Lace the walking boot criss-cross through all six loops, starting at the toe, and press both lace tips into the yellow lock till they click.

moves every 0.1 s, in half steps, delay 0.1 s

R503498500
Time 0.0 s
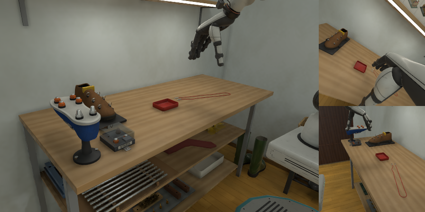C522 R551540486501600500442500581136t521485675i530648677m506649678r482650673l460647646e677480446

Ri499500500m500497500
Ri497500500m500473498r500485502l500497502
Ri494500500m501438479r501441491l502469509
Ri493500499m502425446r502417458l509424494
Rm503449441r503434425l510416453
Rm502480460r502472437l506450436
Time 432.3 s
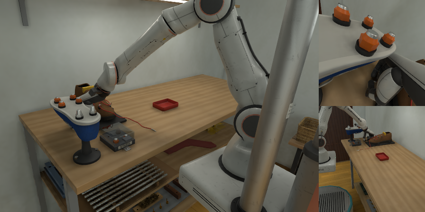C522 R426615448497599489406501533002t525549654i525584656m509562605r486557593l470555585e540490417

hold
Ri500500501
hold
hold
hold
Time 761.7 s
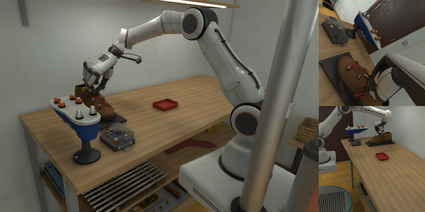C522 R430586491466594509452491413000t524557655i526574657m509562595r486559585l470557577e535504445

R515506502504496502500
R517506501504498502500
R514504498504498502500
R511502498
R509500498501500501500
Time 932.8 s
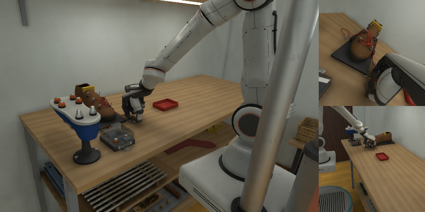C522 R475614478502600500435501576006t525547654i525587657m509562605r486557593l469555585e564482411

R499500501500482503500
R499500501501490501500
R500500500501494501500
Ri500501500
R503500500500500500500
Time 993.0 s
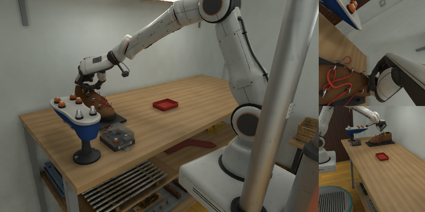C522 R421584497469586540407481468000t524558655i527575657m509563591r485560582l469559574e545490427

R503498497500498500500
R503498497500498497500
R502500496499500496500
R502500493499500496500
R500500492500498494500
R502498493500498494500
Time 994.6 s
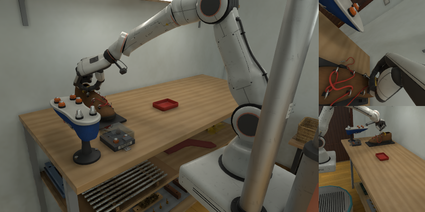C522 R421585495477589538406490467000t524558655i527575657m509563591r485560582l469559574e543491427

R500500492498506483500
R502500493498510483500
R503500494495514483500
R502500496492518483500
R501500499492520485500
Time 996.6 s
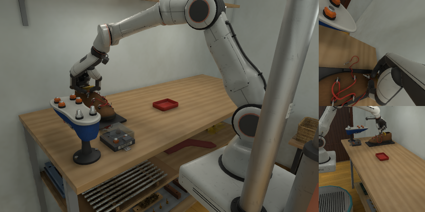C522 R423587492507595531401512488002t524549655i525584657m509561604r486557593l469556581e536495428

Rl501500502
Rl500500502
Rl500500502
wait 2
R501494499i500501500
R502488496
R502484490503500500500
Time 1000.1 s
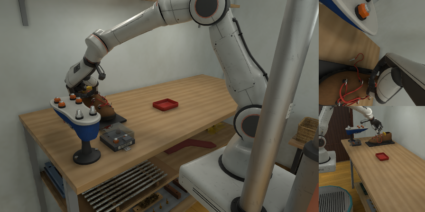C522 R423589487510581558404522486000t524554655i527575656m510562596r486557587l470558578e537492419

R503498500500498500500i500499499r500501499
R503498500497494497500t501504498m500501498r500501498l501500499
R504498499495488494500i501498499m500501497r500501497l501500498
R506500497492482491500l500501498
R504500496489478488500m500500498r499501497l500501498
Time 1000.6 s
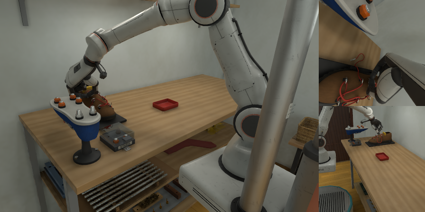C522 R423589486509582556405525479000t524555655i527576656m510563594r486559584l470558576e537492421

R506500495489474488500t500504498i500497499m500501497l500501498
R507500496491470490500r499502498
R507498496490468492500m500501498r500502498l500500498
R509498498492470494500
R509498498495468494500t501506497i501496498m500500499
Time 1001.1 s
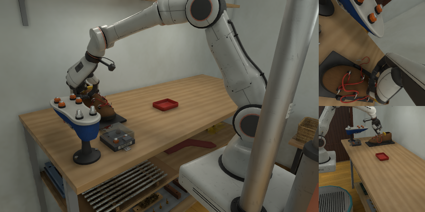C522 R424590485503586551418531452000t524554655i527575656m510564590r486561580l469559573e535494425

R507498496496470493500r500500499
R506498497499472493500
R506498497500478494500
R506498497499486496500
R504496499500492497500
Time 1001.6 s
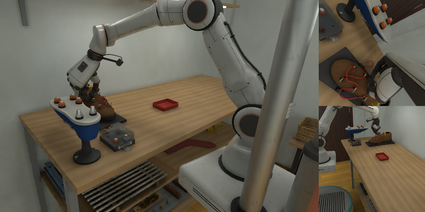C522 R425590485494587550434534433000t525554655i527575656m510564589r486561580l469559572e534496427

Rt500505498i500497499
Rt500503498i500499499m500499502r500500501l501500501
Rm499499504r500499503l501499503
Rm499499505r500498504l501499504
R501498499t500502499r500499504
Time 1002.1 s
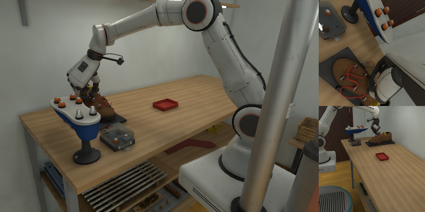C522 R425590485494587550436535432000t525555654i527576656m509563592r486560582l469558574e533496427

R503498497
R504498496m500500502l501499502
R506498495
R505500493
R505500493
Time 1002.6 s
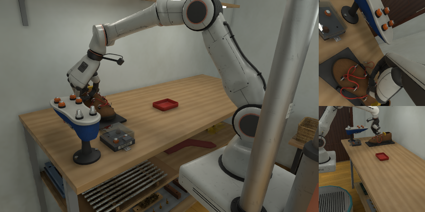C522 R425590484494587550436535432000t525555654i527576656m509562596r486559585l470557578e534496427

R505498493
R505498493500498500500
hold
R503500497
R503498497
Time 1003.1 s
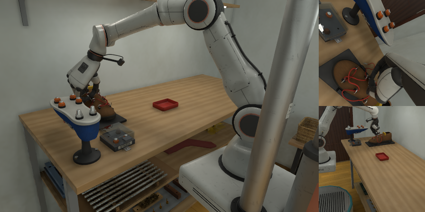C522 R426590482494587550437535431000t525555654i527576656m509562596r486559585l470557578e534495426

hold
hold
hold
R501496499499504501500
R500496497496506501500
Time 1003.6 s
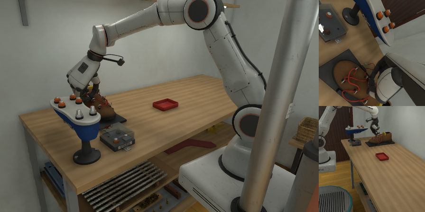C522 R426590482494587550436535431000t525555654i527576656m509562596r486559585l470557578e534495426

R499494493493510504500
R499492493491512505500
R499488493488514505500
R499486493486512505500
R503484494483508502500
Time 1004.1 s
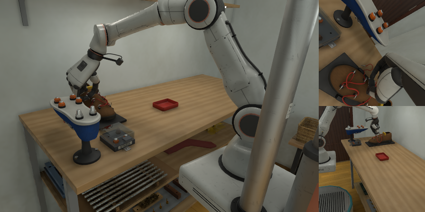C522 R425589480496590542428527436000t525555654i527576656m509562596r486559585l470557578e535495427

R507482496480504502500
R513480499480502502500
R521480500482500501500
R528484499484498501500t500503499i500497499m500500499l500501499
R534488496487498501500i500496499m500500498r500500498l500501498
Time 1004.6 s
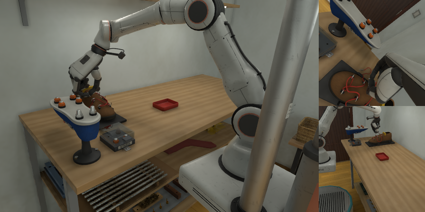C522 R428585478496596527426515434000t525555654i527576656m509562596r486559585l470557578e536495430

R538492495493498504500t500504498m500501497r500501497l500501497
R541498492498498507500t501505498i501496498m500501496r499501496l500501497
R544504489502500509500
R543508488505500512500t501504498
R539510486508498512500
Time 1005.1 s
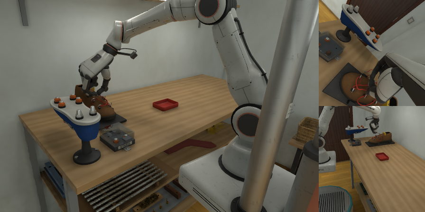C522 R438584476489597524426508433000t525555655i527575657m509563591r485560581l469559574e547489425

R538514485511498512500t500505498m500500499r500501499l501501499
R532518485512500513500t500505497i500495497
R529520484513500515500m500501498r500501498
R526522484512500513500i501495497l500500499
R523520484511498512500
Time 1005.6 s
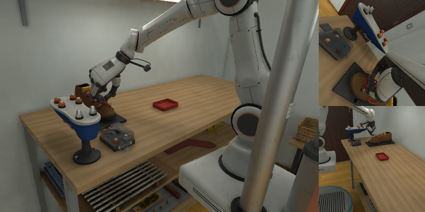C522 R446589473476591534426506433000t524555655i526575657m509564589r486561580l469559573e557484417

R518518487509498510500
R515518489507500507500
R512518492505500506500i501496498
R510516493505500506500t500503499i500497499m500499501r500500501l501500501
R509512495504500504500i500498499m500499503r500499503l501499502
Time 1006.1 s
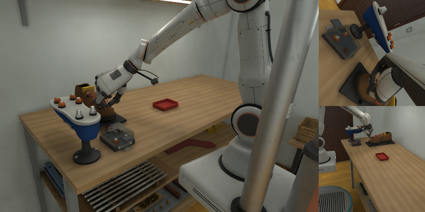C522 R449594470469586540426505433000t524555655i527575657m509564589r486561579l468559572e561482414

R506506495503500503500m500499505r500498504l501498503
Rl501499503
R503498500m500500503r500499502l501499503
Rm500500502r500500502
Rt500502499
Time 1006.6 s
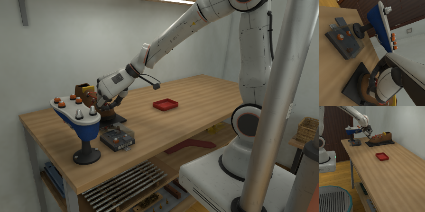C522 R450596469468585542426505433000t524555655i526576657m509563595r486559585l469557577e562482414

hold
hold
R501502499
R500504500501500501500
R501508501503498503500
R501512501
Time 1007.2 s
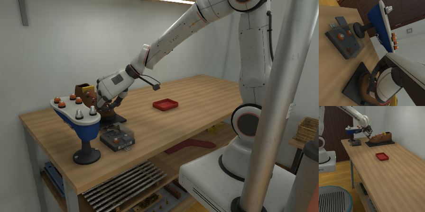C522 R449597470467584543426505433000t524555655i526576657m509563595r486559585l469557577e561482414

R501514501500498503500
R501512501501498504500
R503514500501498504500t501502499m500500501
R503516500500498503500t501503499
R501516501i500496499m500500499r500500498l501501499
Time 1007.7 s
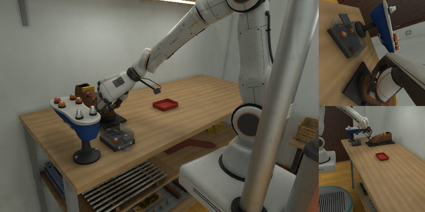C522 R449599469463583542427502432000t524555654i526576656m509562595r486559585l469557577e560483415

R503516503t502504499i501496499m500501497r500501497l501501498
Rm500501496r500501496l500501497
Rt502506498i501495498m500501496l500501497
Rr499501497
Rm500500498
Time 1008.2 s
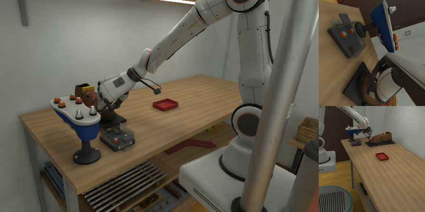C522 R449599469463583542427502432000t524555654i527576655m509564590r486560581l469559573e560483415

hold
R501512501
R501508501
R503504500
R501500499501500501500
hold
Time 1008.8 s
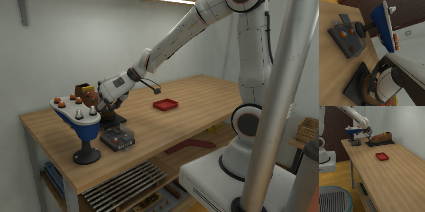C522 R449599469463583542427502432000t524556654i527576656m509564589r485561580l469559573e561483415

hold
Rt501504499i501496499l500500499
Rt500501500i500499500l500501500
Rt500499500i500501500l500500501
R501502501t500498500i500502500l501500501
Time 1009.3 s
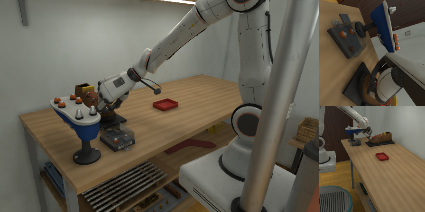C522 R449599469463583542427502432000t524555654i527576657m509564589r485561580l468560573e561483415

Rt500498500i499502500
Rt500497500i499503500
Rt500496500i499505500
hold
Rt500497500i500502500
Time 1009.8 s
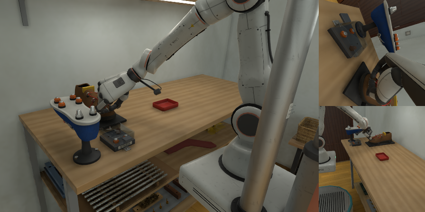C522 R449599469463583542427502432000t524551654i526581656m509564589r485561580l469559573e561483415

Rt500499500
Ri500501500m500499504r500499502l500499502
Rt501501500m500499508r500500505l501497507
Rm500499508r500498505l501498505
Rm500501506r501496506
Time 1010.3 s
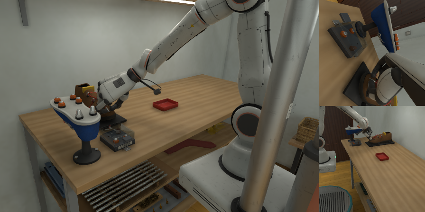C522 R449599469463583542427502432001t524550654i526583656m509562597r485560585l469557578e561483415

Rm499502505r501497505l501498504
Rm500500503r500498504
R500496500m500500503r500500503l501499503
R499494501m500499502r500501502l501501502
R497494503m500500502r500501502
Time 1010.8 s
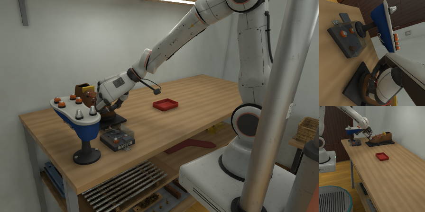C522 R448599470463583542427502432001t524550654i526583656m509563602r486557591l470555583e561483415

R497492506m500500502r500501502l500500502
R494490505m500500502
R494490505i500500501m500499502
R494494505
R495494507
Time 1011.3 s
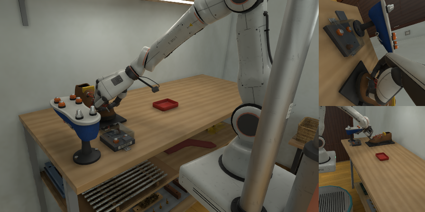C522 R446597471463583542427502432001t524550654i526583657m509562605r486557593l469555585e560483416

R497494506
Rr500500501
R500496500
hold
hold
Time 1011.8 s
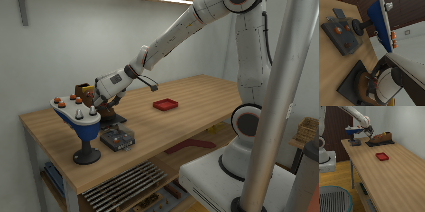C522 R446596472463583542427502432001t524550654i526583657m509562605r486557594l469555585e559483416

hold
R503500500
Rt500502501i500497500
Rt500504501i500494500
Rt500504500
Rt500504500i501494500
Rt500504500i501495500
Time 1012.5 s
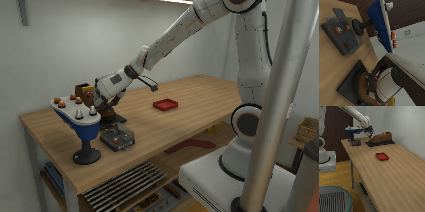C522 R446596472463583542427502432000t524554655i526578657m509561605r486557594l469555585e559483416

hold
Rt500500499i500498499
Rt500502498i500497497m500500499r500500498l501500499
Ri500497498m500500496r500500496l501501497
Rm500500495r500500496l501501496
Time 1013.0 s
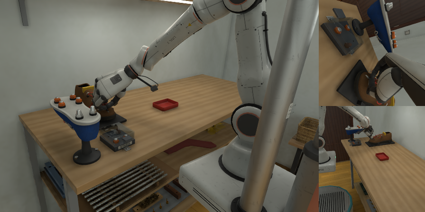C522 R446596472463583542427502432000t524556655i526575657m509561604r486557593l470555584e559483416

Rm500500496r500500496l500500496
Rm500500496r499501496l500501497
hold
Ri501496498l500501498
R501488499t501504498m499501497r500501497l500501497
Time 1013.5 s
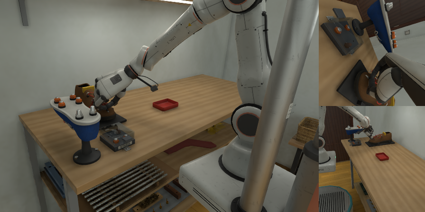C522 R446596472463583542427502432000t524556655i526575657m510562598r486558587l469557579e559483416

R503478497i501495497m500500496r500501496
R504474496m500500496r500501496l501501497
R504476496m500500496r500501497l501501497
Rt500505498m500501497r500501497l500501497
R501494501m500501497r500502498
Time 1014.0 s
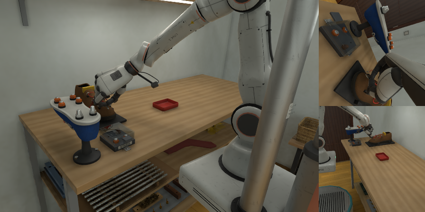C522 R446591471463583542427502432000t524555655i526575657m509562592r486559582l469559574e562482414

R501498501m500501498r499502498
Ri501494497
Rm500501499
hold
R501490499t501506497
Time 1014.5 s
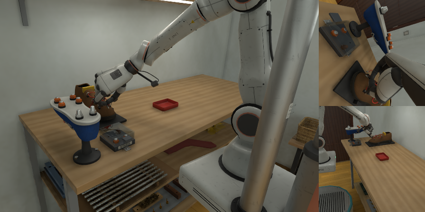C522 R446591471463583542427502432000t524555655i526575657m509564589r485561580l469559572e562482414

R503480497
R503468494497498500500i501493496
R503462492494498500500
R503460492494500500500t501507497
R502460490494500497500
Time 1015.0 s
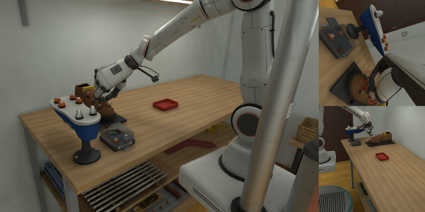C522 R446585470462584540428501431000t524555655i526575657m509564589r485561580l469559572e565482412

R500462492495500494500i502492496
R502466493495500494500t501508496i502492495
R502468493493500495500
R502474493494500497500
R502480496497500497500
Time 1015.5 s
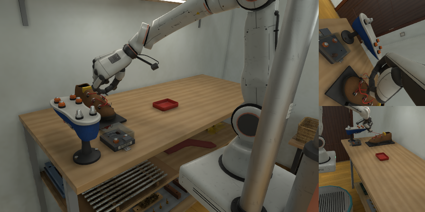C522 R446575468466587536428500431000t524556655i527575657m509564589r485561580l469559572e566481411

R502484496497500497500
R502486496497500497500
R503490497
hold
hold
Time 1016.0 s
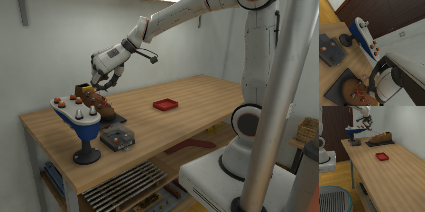C522 R446572466468588534428501431000t524556655i527575657m509564589r485561580l469559572e566481411

hold
hold
hold
R501500501
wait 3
R499496499506500500500
R494494497511502501500
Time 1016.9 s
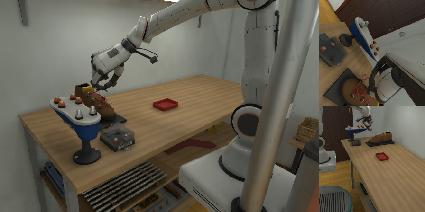C522 R446572467468588535428501431000t524556655i527575657m509564589r485561580l469559572e566481410

R490492495514502501500
R489490497514502501500
R487490498517500501500
R486488496520500501500
R485488498522502504500
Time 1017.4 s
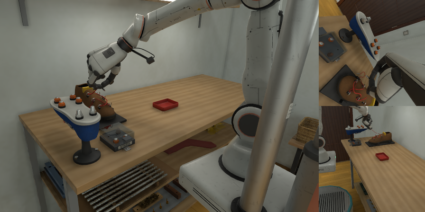C522 R442570467469582547427511433000t524556655i527575657m509564589r485561580l469559572e568481408

R483488499524502505500
R479486500525502507500
R473484503528502507500
R471486507529502511500
R470488511531502513500
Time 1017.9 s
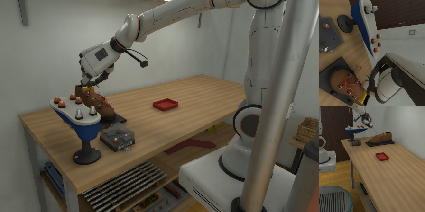C522 R435566469466567566425523438000t524556655i527575657m509564589r485561580l469559572e569481406

R467488517530502516500
R464488519530500518500
R465492524530500521500
R466494525530498521500
R469500531527498521500
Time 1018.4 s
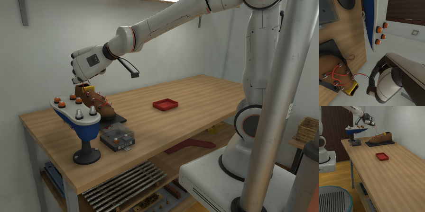C522 R425562475458540582420526446000t524556655i527575657m509564589r485561580l469559572e564481407

R471504537523496522500
R477506546520494522500
R484508547519492521500
R489512548516492521500
R494514546512490519500
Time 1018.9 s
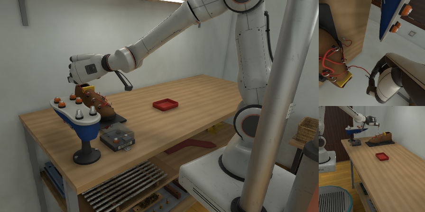C522 R417563486449515585418521447000t524556655i527575657m509564589r485561580l469559572e554484413

R498514542510488517500
R501514534509488516500
R503516527506490513500
R505514523505490512500
R506510519504490510500
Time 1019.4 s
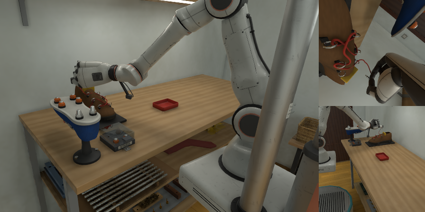C522 R415566495439502579421513440000t524556655i527575657m509564589r485561580l469559572e546488422

R506510516502490509500
R505510512503492506500t502507497
R504508510503492506500
R504506507501492504500
R504504507501494504500t501508496
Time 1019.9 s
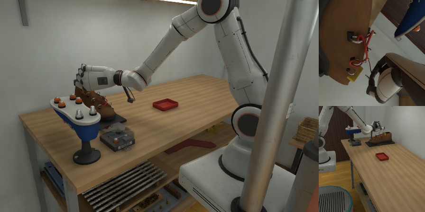C522 R416569498433496574426509433000t525556655i527574657m509564589r485561580l469559572e543491428

R504502504501496504500
hold
hold
hold
R503500497t501509496i501491495
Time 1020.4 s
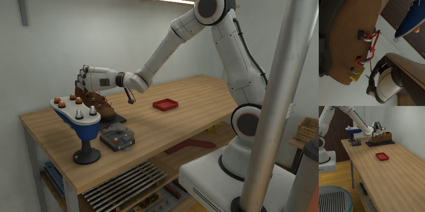C522 R416570499431495572428508431000t525556655i527575657m509564589r485561580l469559572e542492429

R504502496t501511494i502489493
R503504494501500499500
R502508496i502488493
R503508497503502500500
R503508497
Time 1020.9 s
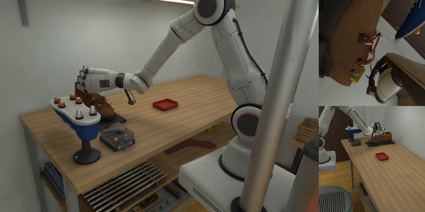C522 R416572498431495572428509431000t524556654i526574657m509564589r485561580l469559572e542492429

R503504497
hold
R503498500
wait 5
R503496497
hold
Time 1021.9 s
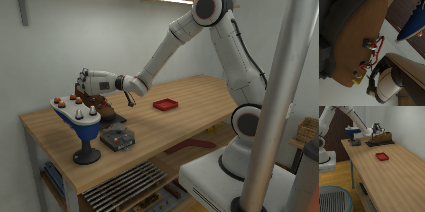C522 R416573498431494573427510432000t524556654i526574658m509564589r485561580l469559572e541493429

hold
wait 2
R503498500501500499500
R503500500504498499500
R503500500
R503502500503500500500
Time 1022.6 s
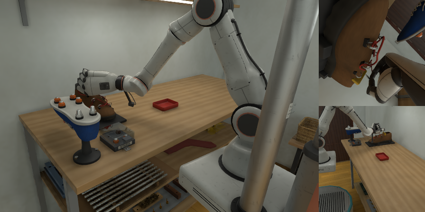C522 R416573497431493572428511432000t524556654i526574658m509564589r485561580l469559572e541493430

R503502500
R503504500
R503508500
R504508499500500500500
R504510499
